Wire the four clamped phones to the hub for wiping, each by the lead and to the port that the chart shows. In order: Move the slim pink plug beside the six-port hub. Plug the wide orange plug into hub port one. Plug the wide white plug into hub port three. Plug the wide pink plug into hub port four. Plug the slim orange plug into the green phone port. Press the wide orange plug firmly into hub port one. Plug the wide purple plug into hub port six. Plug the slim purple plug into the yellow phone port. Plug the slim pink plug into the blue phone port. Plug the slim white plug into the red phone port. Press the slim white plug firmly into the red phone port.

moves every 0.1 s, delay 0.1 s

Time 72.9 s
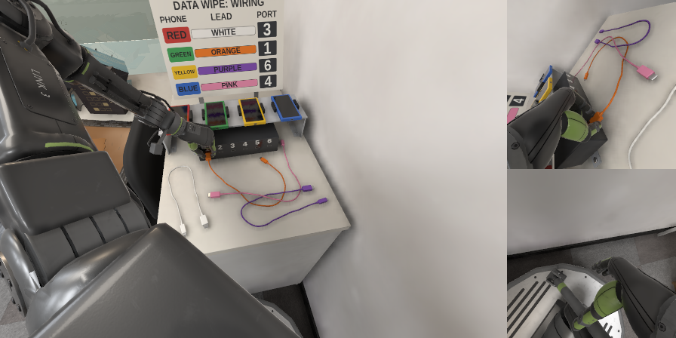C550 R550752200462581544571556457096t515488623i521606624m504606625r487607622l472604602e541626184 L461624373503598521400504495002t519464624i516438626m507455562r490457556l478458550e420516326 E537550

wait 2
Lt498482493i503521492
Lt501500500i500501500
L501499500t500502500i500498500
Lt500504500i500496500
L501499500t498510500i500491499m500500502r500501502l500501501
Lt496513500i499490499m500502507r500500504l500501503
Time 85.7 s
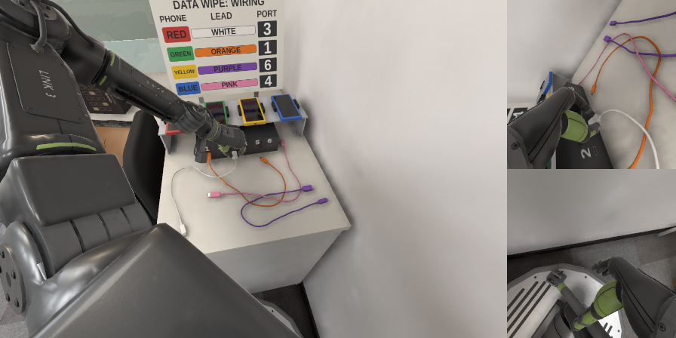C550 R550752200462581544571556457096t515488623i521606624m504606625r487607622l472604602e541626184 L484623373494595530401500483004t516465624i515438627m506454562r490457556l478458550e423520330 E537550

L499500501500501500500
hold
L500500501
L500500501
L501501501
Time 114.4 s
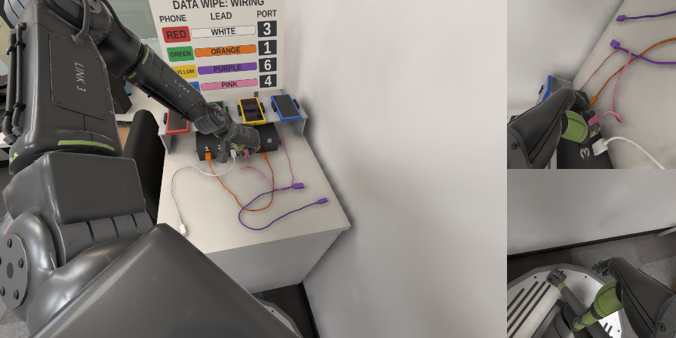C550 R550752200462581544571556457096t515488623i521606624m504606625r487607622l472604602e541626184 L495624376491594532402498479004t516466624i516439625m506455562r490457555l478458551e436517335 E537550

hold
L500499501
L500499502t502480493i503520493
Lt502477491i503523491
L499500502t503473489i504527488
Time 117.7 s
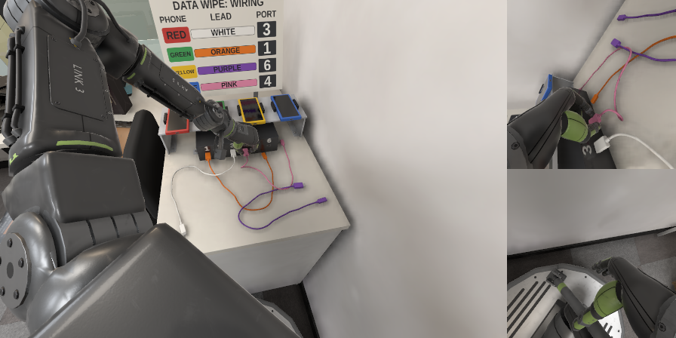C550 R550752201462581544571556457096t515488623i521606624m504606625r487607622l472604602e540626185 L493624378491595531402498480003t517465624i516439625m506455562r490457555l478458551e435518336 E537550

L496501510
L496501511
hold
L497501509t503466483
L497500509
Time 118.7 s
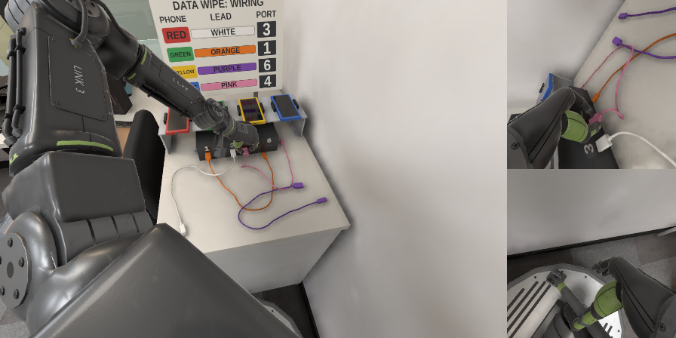C550 R550752201462581544571556457096t515488623i521606624m504606625r487607622l472604602e540626185 L493624380491595531402498481003t518465624i516439625m506455562r490457555l478458551e434519336 E537550

hold
hold
L497501509
L497501508
L497501507
hold
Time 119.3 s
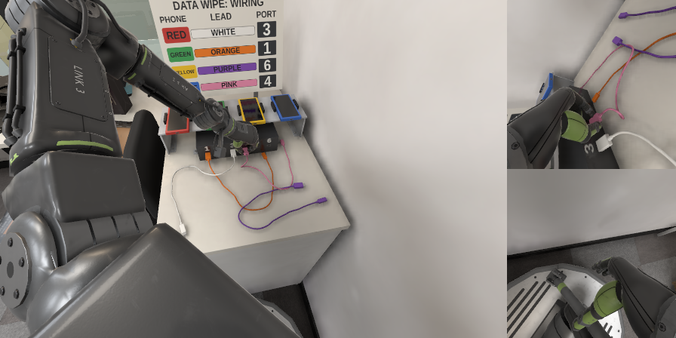C550 R550752201462581544571556457096t515488623i521606624m504606625r487607622l472604602e540626184 L493624380491594532402498480003t519465624i516439625m506455562r490457555l478458551e434519336 E537550

hold
L497500506
L498500504
L499501503
L499501502
L499500502
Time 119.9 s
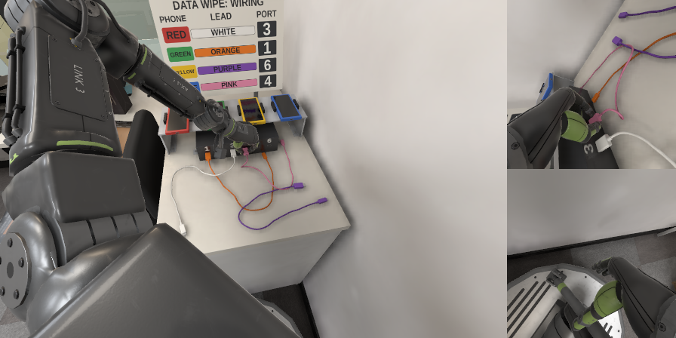C550 R550752200462581544571556457096t515488623i521606624m504606625r487607622l472604602e540626184 L493624379491594532402498480003t518465624i516439625m506455562r490457555l478458551e435519336 E537550

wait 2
L499500501t501482493i503518493
Lt500499500i500501500
Lt500502500i500498500
L500500501t500504500i500497500
Lt499513500i500491500m500500502r500501502l500501501
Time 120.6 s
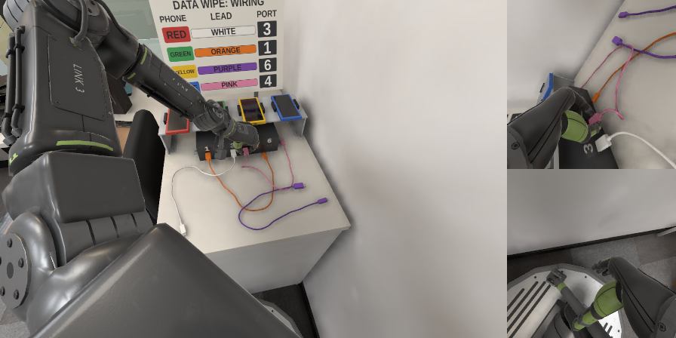C550 R550752200462581544571556457096t515488623i521606624m504606625r487607622l472604602e541626184 L493624379491594532402498480005t518466624i515436626m506455562r490457555l478458551e435518335 E537550

Lt498513500i500490500m500501507r500502506l501503503
Lt498509500i500493500m500502508r500502504l501502505
Li500499500m500502508r500501507
Lm500500506r500501505l500500502
Lt499502501i500502500r500501505l500499503
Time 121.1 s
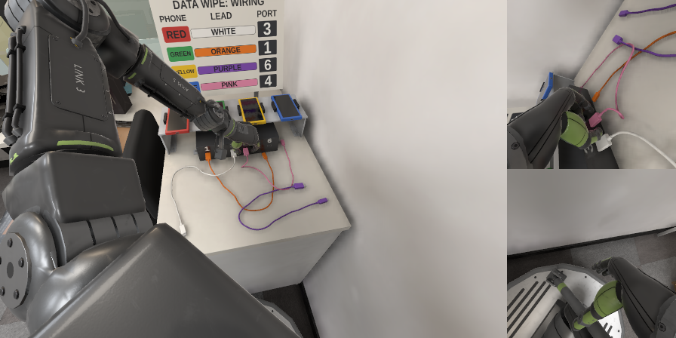C550 R550752200462581544571556457096t515488623i521606624m504606625r487607622l472604602e541626184 L493624379491594532402498479019t516477624i515427626m506457571r490459562l479461556e435518335 E537550

Lt498502501r500500502
Lr500500502
Lt498503500r500500501l500500501
Lt499503500
Ll500501501
L500498498t500503500
L501491494
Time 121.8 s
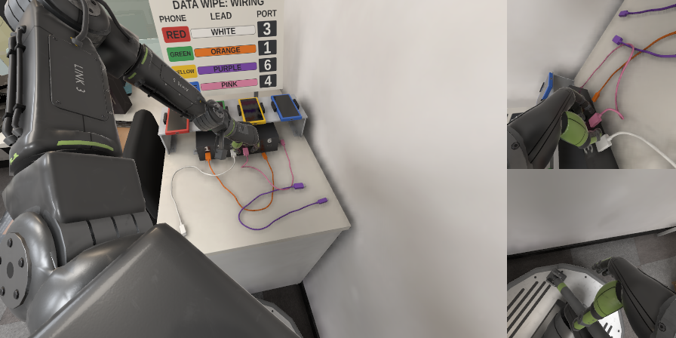C550 R550752200462581544571556457096t515488623i521606624m504606625r487607622l472604602e541626184 L493624379491594532402498479020t514477624i516428626m506456574r490460566l478460559e435518335 E537550

L502482488l501500501
L504474479498500498500
L507470472496501496500t501499500
L508470468494502494500
L509473466492502492500
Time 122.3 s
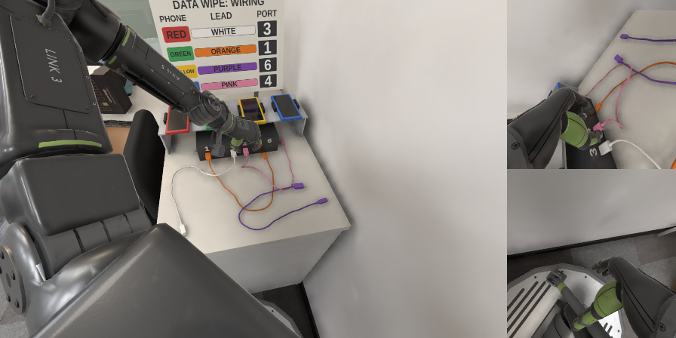C550 R550752200462581544571556457096t515488623i521606624m504606625r487607622l472604602e541626184 L496612369496596529402502481022t515479624i516428626m506456574r490460566l479461560e433510330 E537550

L510477464491503490500
L510481464490503489500
L508488469491502491500
L507493477494502494500
L504497488
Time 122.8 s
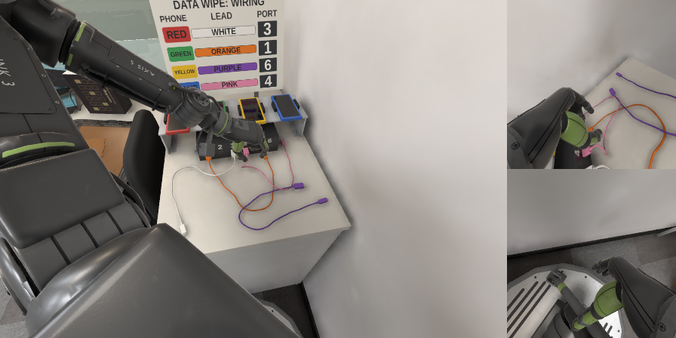C550 R550752200462582544571556457096t515488623i521606624m504606625r487607622l472604602e541626184 L502603350514598513403516484021t515478624i516428626m506456574r490460566l479461560e421509322 E537550

L502499496
hold
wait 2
Lt500503501i499496501
Lt500513502i499484502
Lt500525501i499473500
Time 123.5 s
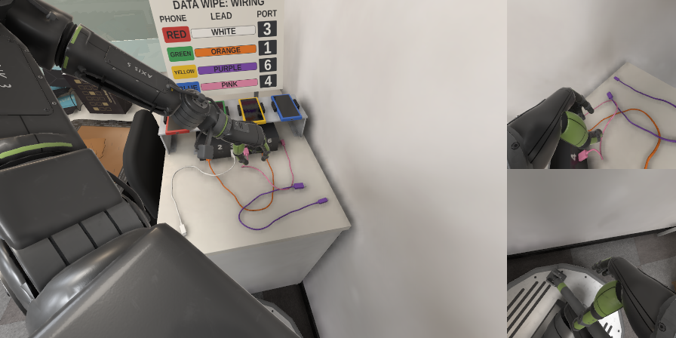C550 R550752200462581544571556457096t515488623i521606624m504606625r487607622l472604602e541626184 L502603348515598512403517484024t515480625i515426626m506456574r490460566l479461560e419510321 E537550

Lt500528498i500473497
Lt500522497i501482496
hold
hold
hold
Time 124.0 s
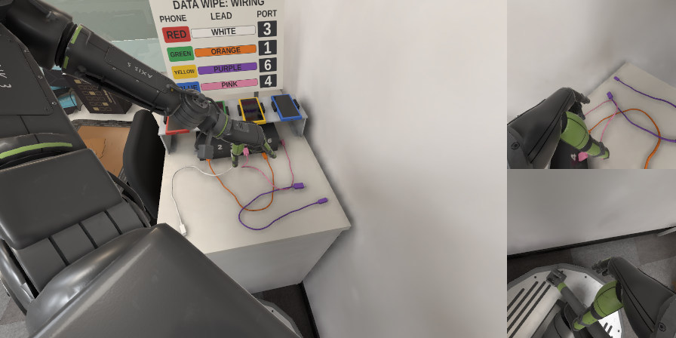C550 R550752200462581544571556457096t515488623i521606624m504606625r487607622l472604602e541626184 L502603348515598512403517484068t515510623i515398625m506456574r490460566l479461560e419510321 E537550

L502500499t500499500i500501500
L502503496t500485501i500512501
L503507493499500500500t500483499
L505511490499500501500t500485496
L506514487499500502500t500489490i500508491
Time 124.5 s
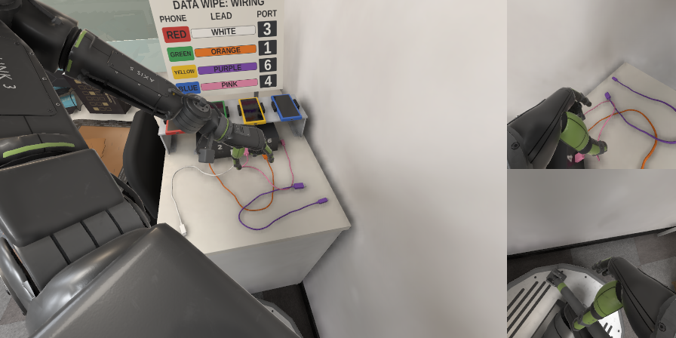C550 R550752200462581544571556457096t515488623i521606624m504606625r487607622l472604602e541626184 L503605346515598511403517484050t515497623i515409626m506456574r490460566l479461560e419511322 E537550

L507516485498500503500t501489485i500510486
L507517485497500504500t501489487i501511483
L507517486497499504500t501488492i501509489
L507517487496499504500t501490497i501510495
L506518488496500505500t501489499i501510499
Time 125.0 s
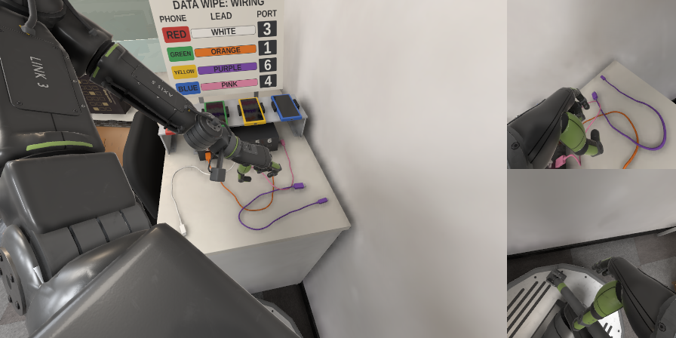C550 R550752200462582544571556457096t515488623i521606624m504606625r487607622l472604602e541626184 L506616338508600506402509482022t516478607i516426608m506456574r490460566l479461560e429514330 E537550

L505519489497500505500t500496499i500502499
L505520490497500504500t500496497i501506497m500500498r500500498l500500498e521508513
L505520491497500503500t501498500i501505500m500500501r500500499l500501500
L504521493498499503500t500502499i501507498m500500499l500500499
L503520494498499502500t501493498i502513496m500500498r500500498l500500498
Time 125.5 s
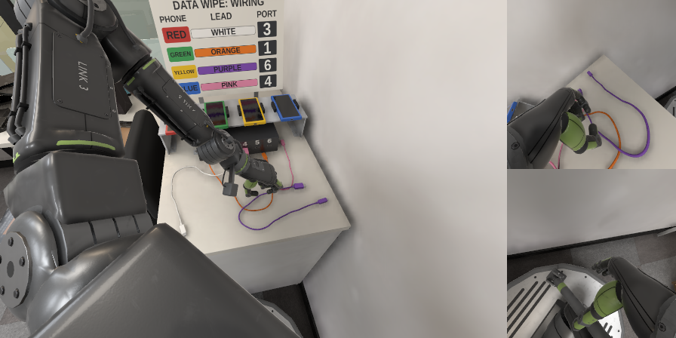C550 R550752200462581544571556457096t515488623i521606624m504606625r487607622l472604602e541626184 L508627333500600500402500482011t517472606i518435607m506456574r490460565l479461559e440519337 E537550

L502516496499500501500t500500501i500500501m500500501r500500501l500500501
L500512498t501493498i501505499m500500499r500500499l501500500
L500506499t500502502i499494504m500500502r500500502l501500502
Li499496502
Li499495502l500500501
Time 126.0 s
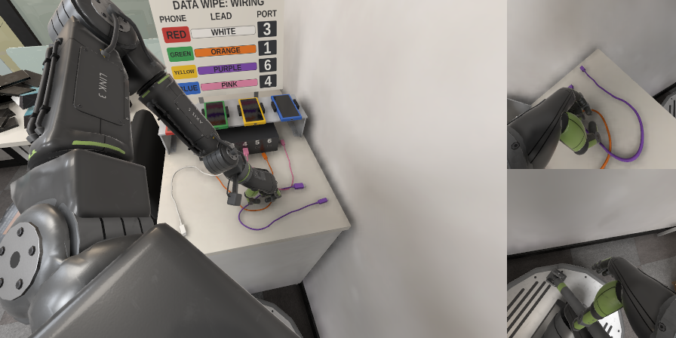C550 R550752200462582544571556457096t515488623i521606624m504606625r487607622l472604602e541626184 L508633332499600499402499482006t518468605i518439607m506456573r490460565l479461559e442524339 E537550

hold
hold
L500501500
L500502500
L500502500
L500502500
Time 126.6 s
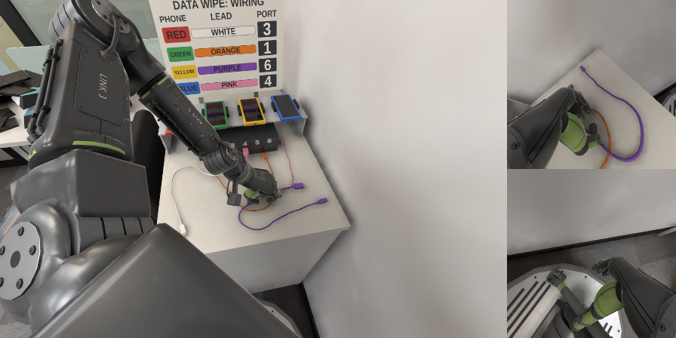C550 R550752200462581544571556457096t515488623i521606624m504606625r487607622l472604602e541626184 L508634332499600499402499482010t517471607i518435608m506456574r490460566l479461560e441525340 E537550

L501503500
L501503499
L500503499
L500502499
L501502499
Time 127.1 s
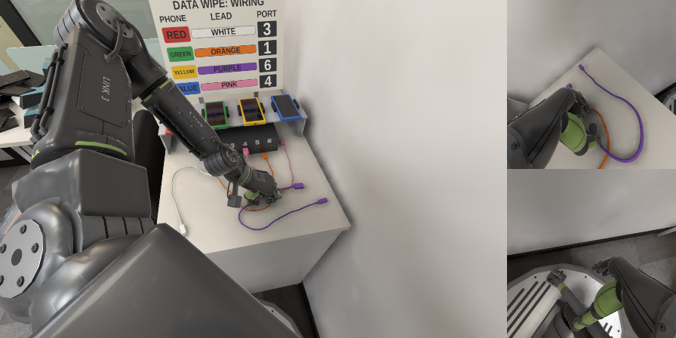C550 R550752200462581544571556457096t515488623i521606624m504606625r487607622l472604602e541626184 L508636332499600499402499482010t517471607i518435608m506456574r490460566l479461560e441527340 E537550

L501503499
L500499499
hold
hold
hold
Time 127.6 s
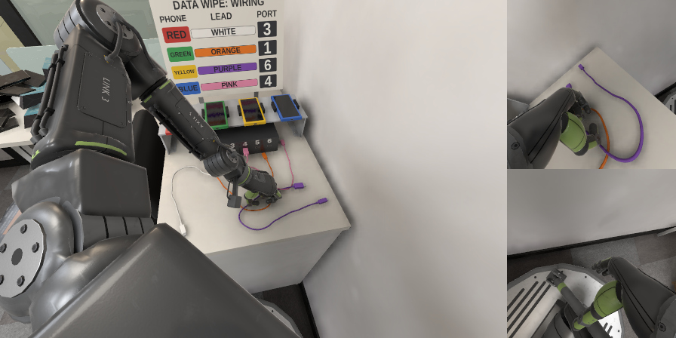C550 R550752200462581544571556457096t515488623i521606624m504606625r487607622l472604602e541626184 L508636332499600500402499482010t517471607i518435608m506456574r490460566l479461560e441527340 E537550

hold
hold
L501500496
L502501491
L503501485
L503501482
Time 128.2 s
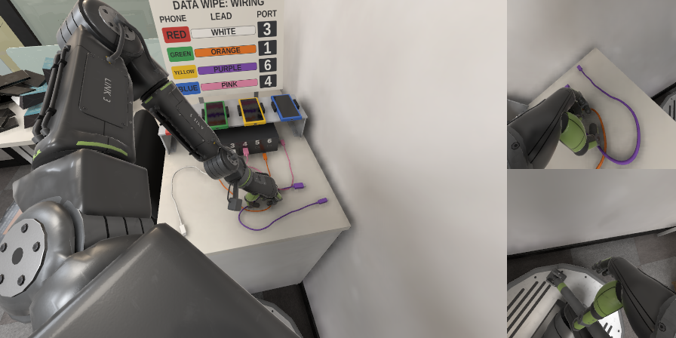C550 R550752200462581544571556457096t515488623i521606624m504606625r487607622l472604602e541626184 L509636330499600500402499482009t517471607i518436607m506456574r490460566l479461560e442527341 E537550

L503501480i499499501
L503500480
L503500483
L503500487501501500500
L501497494
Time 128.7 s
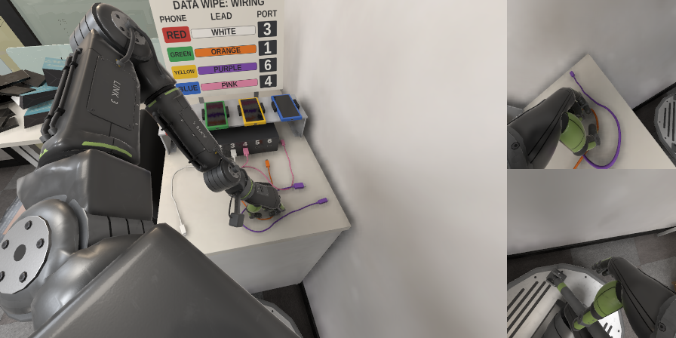C550 R550752200462582544571556457096t515488623i521606624m504606625r487607622l472604602e541626184 L510636322499600500402499482009t515471607i518436607m506456574r490460566l479461560e445529342 E537550

L500492499t503500500
L501484502t503500500
L500477501
L500471497i500501500
L501469495t499500500
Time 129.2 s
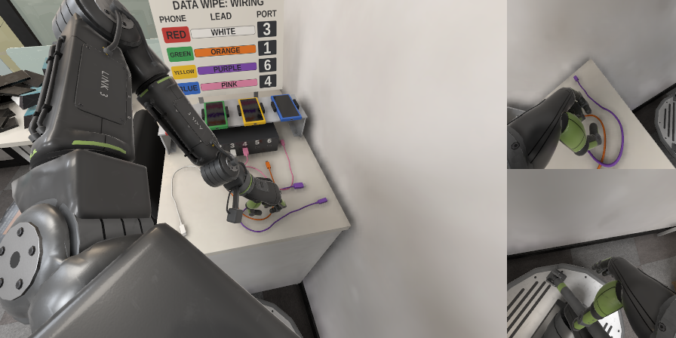C550 R550752200462581544571556457096t515488623i521606624m504606625r487607622l472604602e541626184 L510626321500600500402500482010t518471607i517435608m507456574r490460566l479461560e443520338 E537550

L501480496500500501500
L501493498
hold
hold
hold
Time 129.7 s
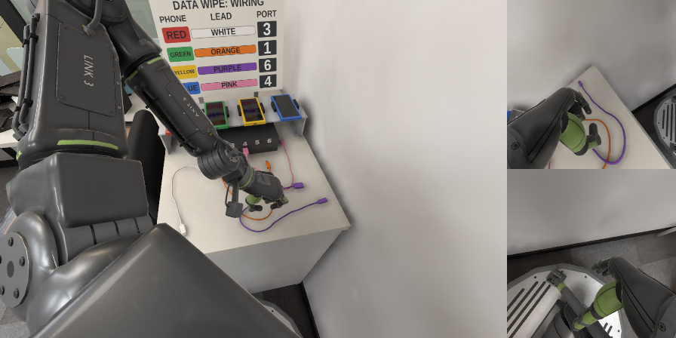C550 R550752200462581544571556457096t515488623i521606624m504606625r487607622l472604602e541626184 L510621320499600500402499482010t517471607i517436608m507456574r490460566l479461560e444514336 E537550

hold
L501494509t499509501i499491499
L502488521501500499500
L504487534505499497500
L505490544509499494500t500503499e482502496
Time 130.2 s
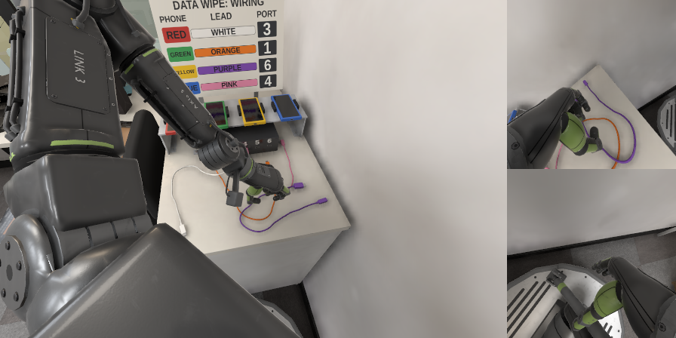C550 R550752200462581544571556457096t515488623i521606624m504606625r487607622l472604602e541626184 L511618329501600503402502482022t516479608i517427607m506456574r490460566l479461560e441511334 E537550

L505495549512499491500e475517500
L505501550514498491500
L505508550509498495500
L506513548502498500500
L507518544491498506500
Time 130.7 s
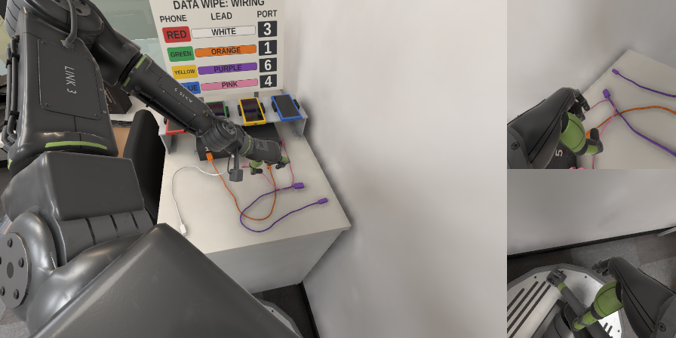C550 R550752200462582544571556457096t515488623i521606624m504606625r487607622l472604602e541626184 L514620356510598519403514480023t517480606i517427607m506456574r490460566l479461560e435521336 E537550

L508521538483499510500
L507521526485499508500
L504520514492499504500
L501512505
hold
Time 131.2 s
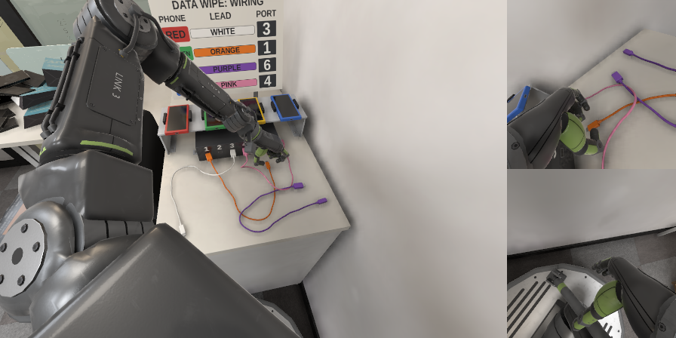C550 R550752200462582544571556457096t515488623i521606624m504606625r487607622l472604602e540626184 L515630368499600499403499478023t516480606i517427607m506456574r490460566l479461560e449525341 E537550

L500498499
hold
hold
L499500500
L498502501501499501500
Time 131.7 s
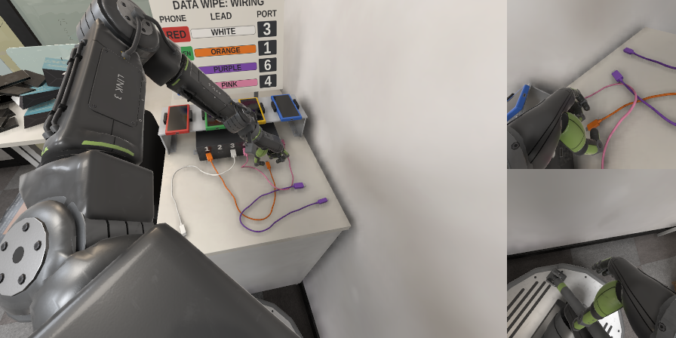C550 R550752200462581544571556457096t515488623i521606624m504606625r487607622l472604602e541626184 L515630369499600500403499478023t516480606i517427607m506456574r490460566l479461560e449526341 E537550

L497504501502499501500
L498506501502499500500
L499508500501499500500
L499509500
L500507500
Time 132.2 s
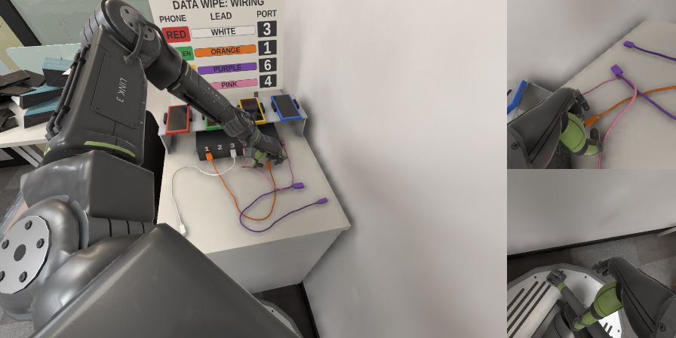C550 R550752200462581544571556457096t515488623i521606624m504606625r487607622l472604602e541626184 L514634369498600502403499476023t516480606i517427607m506456574r490460566l479461560e449529342 E537550

L500505500
L500503499
hold
Li500499501
Li500499502
Lt500495500i500504502
L500503498i500504501
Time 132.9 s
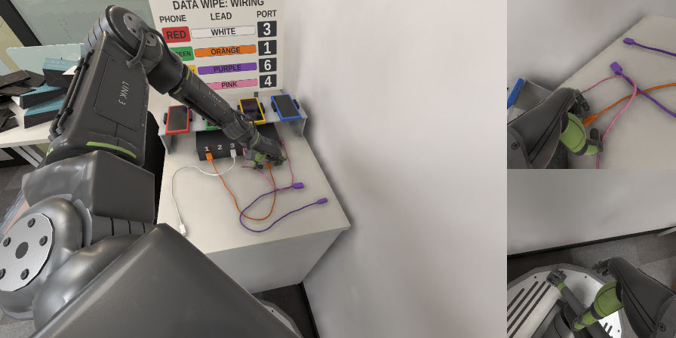C550 R550752200462581544571556457096t515488623i521606624m504606625r487607622l472604602e541626184 L514636370499600502403499476023t516480606i517427607m506456574r490460566l479461560e449530343 E537550

Li500504501
L499504497500500501500t501497500i501504501
Li501504501
Lt501498500i500504501e503501501
L498504498t501498500i500504501
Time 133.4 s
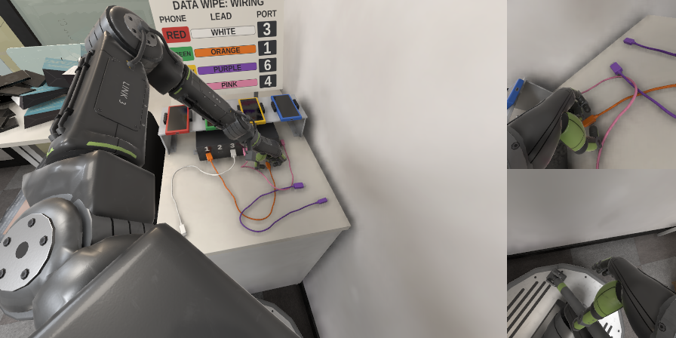C550 R550752200462581544571556457096t515488623i521606624m504606625r487607622l472604602e541626184 L514636370499600502403499475014t517474606i518434607m506456574r490460566l479461560e449530343 E537550

Lt501497500i500504501
Lt500497500
Lt500496500i500504501
Li500504501
Lt500497500
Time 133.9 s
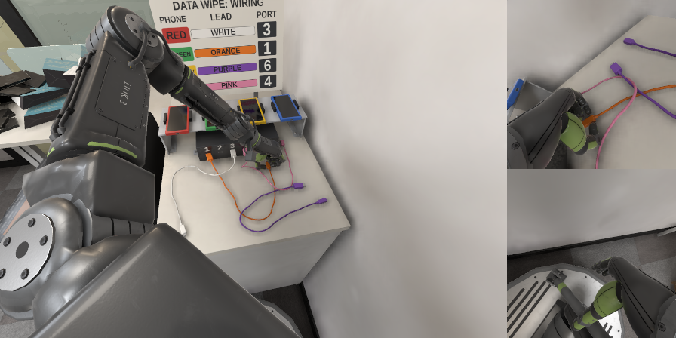C550 R550753200462581544571556457096t515488623i521606624m504606625r487607622l472604602e541626185 L514636370499600502403500476009t517471606i518437607m507456574r490460566l479461560e449530343 E537550

Lt500500501i500504501
Lt500503500
Li500504501
hold
Li500503501
